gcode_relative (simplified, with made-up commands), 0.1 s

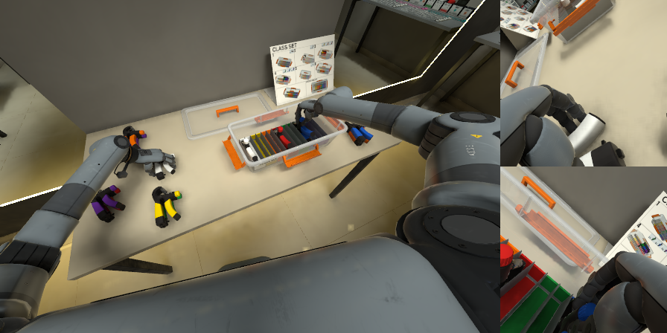R 694 -384 99, 7 2 -100, 95 29 7, 14, tips 17 30 124, 25 59 125, 6 62 124, -13 42 57. L 599 278 23, 2 2 -100, -40 92 1, 68, tips 17 -5 124, 28 -91 124, 6 -88 125, -13 -40 67. Base. Camera 120 -15 656, 55 -11 -83, -20 -98 0

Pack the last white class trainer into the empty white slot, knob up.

T1 G91 G1 X-0.6 Y-0.2 Z-5.2 A0.0 B-0.7 C0.3 S0.0
T2 G91 G1 X0.1 Y-0.1 Z0.4 A0.0 B0.0 C0.0 S66.5
T2 M100 (middle) 0.0 1.6 0.0
